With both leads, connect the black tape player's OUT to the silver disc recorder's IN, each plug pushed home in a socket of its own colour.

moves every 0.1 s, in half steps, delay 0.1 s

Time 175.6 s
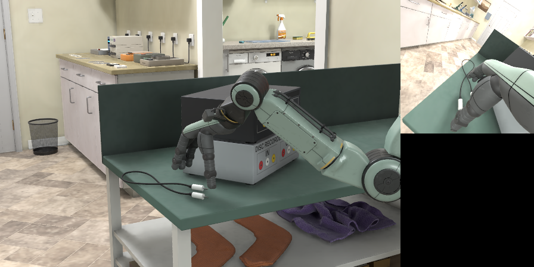C512 R495589557484599502440489579115t519487648i527625649m505626650r484626645e599582525

hold
R500496500
R500486500e500486500
R500474500e500472500
R500462500e500462500
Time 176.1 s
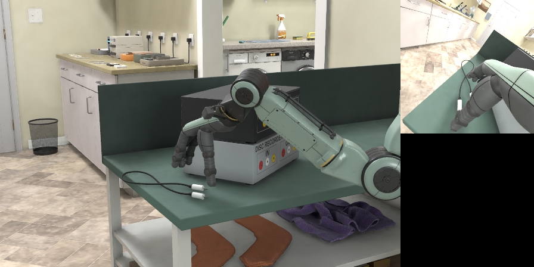C512 R495587557484599502440489579115t519487648i527625649m505626650r484626645e598581525

R503452500e497458500
R501448501e496456501
R500456500e497458500
R500460500e500460500
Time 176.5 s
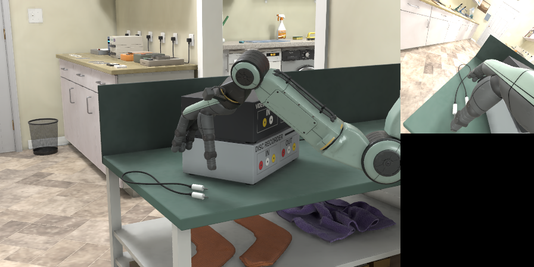C512 R495577557484599502440489579115t519487648i527625649m505626650r484626645e598572525

R500460500e500460500
R500460500e500460500
R500460500e500460500
R500460500e500460500
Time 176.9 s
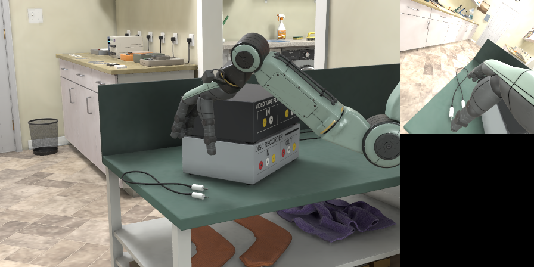C512 R495568557484599502440489579115t519487648i527625649m505626650r484626645e598563525

R500462500e500460500
R500462500e500460500
R500460500e500460500
R500460500e500460500
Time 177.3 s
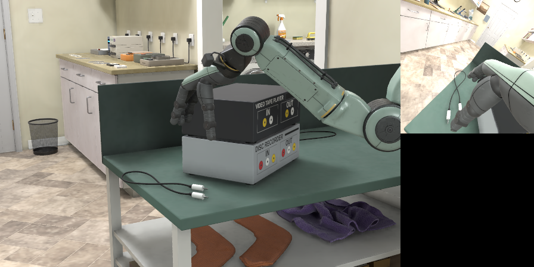C512 R495559557484599502440489579115t519487648i527625649m505626650r484626645e598554525

R500464500e503460500
R500474500e507462499
R500486500e506478500
hold
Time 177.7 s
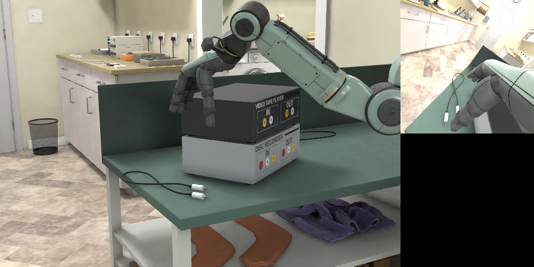C512 R495552557484599502440489579115t519487648i527625649m505626650r484626645e598545525

hold
hold
hold
hold
B498500503
